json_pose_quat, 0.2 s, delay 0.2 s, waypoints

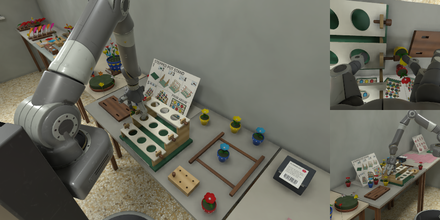R 581 57 131, 4 8 -100, 49 87 9, 97, tips 0 -61 176, 30 125 157, 0 59 178, -30 125 157. Base. Camera -200 -419 856, 72 28 -63, 31 -95 -6
{"arm": {"position": [0.581, 0.057, 0.131], "rotation": [0.012, 0.254, 0.966, 0.042], "gripper": 0.097, "thumb": [0.000, -0.061, 0.176], "index": [0.030, 0.125, 0.157], "middle": [0.000, 0.059, 0.178], "ring": [-0.030, 0.125, 0.157]}, "base": [0.000, 0.000, 0.000]}

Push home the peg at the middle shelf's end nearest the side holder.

{"arm": {"position": [0.580, 0.055, 0.131], "gripper": 0.077, "thumb": [0.000, -0.049, 0.176], "middle": [0.000, 0.047, 0.178], "ring": [-0.030, 0.124, 0.157]}}
